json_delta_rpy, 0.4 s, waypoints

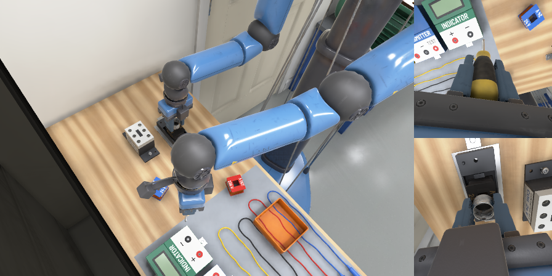R 395 -313 74, 0 0 -100, 96 -27 0, 32. L 631 -92 227, 0 0 -100, -73 -68 0, 30. Base. Camera 849 37 911, -48 -24 -85, -57 81 9

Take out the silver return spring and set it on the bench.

{"right": {"position": {"x": -34.9, "y": -43.9, "z": -0.6}, "grip": 0.00}, "left": {"position": {"x": -0.2, "y": 0.1, "z": 0.4}, "grip": 0.00}, "base": {"forward": 0.1, "left": 0.2, "turn_left": 0.0}}
